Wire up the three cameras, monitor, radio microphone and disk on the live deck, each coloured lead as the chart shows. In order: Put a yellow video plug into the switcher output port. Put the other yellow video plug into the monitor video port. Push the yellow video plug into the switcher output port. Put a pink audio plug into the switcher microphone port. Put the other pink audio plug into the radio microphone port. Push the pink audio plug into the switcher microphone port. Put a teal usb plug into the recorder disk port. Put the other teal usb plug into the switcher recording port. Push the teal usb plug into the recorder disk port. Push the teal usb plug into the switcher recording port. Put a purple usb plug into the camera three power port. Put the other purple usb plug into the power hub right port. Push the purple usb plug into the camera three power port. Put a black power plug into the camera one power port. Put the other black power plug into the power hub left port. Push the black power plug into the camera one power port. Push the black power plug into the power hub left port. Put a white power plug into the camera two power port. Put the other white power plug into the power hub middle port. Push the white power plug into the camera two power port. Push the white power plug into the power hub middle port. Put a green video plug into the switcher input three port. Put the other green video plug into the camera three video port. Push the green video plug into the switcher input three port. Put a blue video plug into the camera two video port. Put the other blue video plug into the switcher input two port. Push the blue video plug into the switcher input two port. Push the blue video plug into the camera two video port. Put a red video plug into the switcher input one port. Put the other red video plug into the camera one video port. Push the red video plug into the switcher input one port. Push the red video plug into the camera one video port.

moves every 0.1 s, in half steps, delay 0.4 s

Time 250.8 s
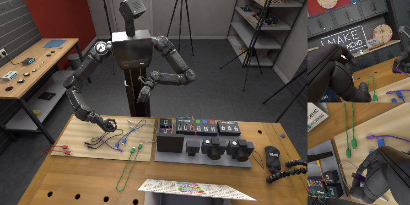C543 R439690413598506519501594466003t514526590i515547592m506538553r491536547l482535543e357663480 L466671437448568448503562578025t513486591i514435592m506464562r492466555l482467550e554680510

R502460546586534489500 L438512484478520504500
R502466540574528491500 L452514482486514504500
R502474530554520492500 L466512484
R502484520532512496500
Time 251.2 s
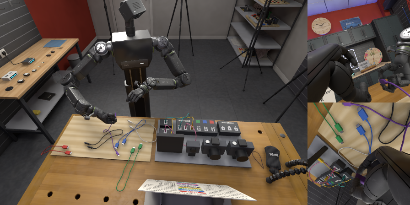C543 R439683420600494495506599514003t514526590i515547592m506538553r491536547l482535543e352660483 L451670436436553445514579560025t513486591i514435592m506464562r492466555l482467550e545686509

hold
hold
hold
R502498502
